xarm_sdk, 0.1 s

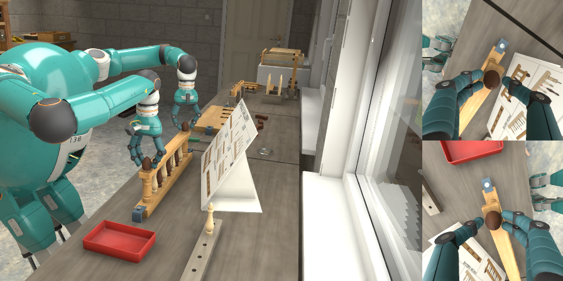R 435 -131 160, 0 0 -100, -97 26 0, 30, tips 0 -24 145, 12 23 147, -12 23 146. L 439 250 160, 1 0 -100, 89 45 1, 32, tips 0 25 146, 12 -24 147, -12 -24 147. Base. Camera 806 -1041 594, -19 92 -35, 97 22 6
right.set_servo_cartesian([434.9, -130.6, 159.7, 180.0, -0.1, -104.9])
right.set_gripper_position(205)
right.move_thumb(0.0, -24.2, 145.3)
right.move_index(11.5, 23.3, 146.6)
right.move_middle(-11.5, 23.3, 146.4)
left.set_servo_cartesian([438.9, 249.8, 159.8, 179.6, 0.2, 116.7])
left.set_gripper_position(217)
left.move_thumb(0.0, 25.2, 145.7)
left.move_index(11.5, -24.3, 147.0)
left.move_middle(-11.5, -23.8, 146.5)
base.move(0.0, 0.0, 0.0)

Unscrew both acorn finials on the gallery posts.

right.set_servo_cartesian([433.8, -131.8, 159.0, 180.0, -0.1, -134.4])
right.set_gripper_position(210)
right.move_thumb(0.0, -24.7, 145.3)
right.move_index(11.5, 23.3, 146.5)
right.move_middle(-11.5, 22.8, 146.3)
left.set_servo_cartesian([438.9, 249.1, 159.4, 179.6, -0.1, 87.1])
left.move_thumb(0.0, 24.5, 145.7)
left.move_index(11.5, -23.8, 146.9)
left.move_middle(-11.5, -23.0, 146.5)
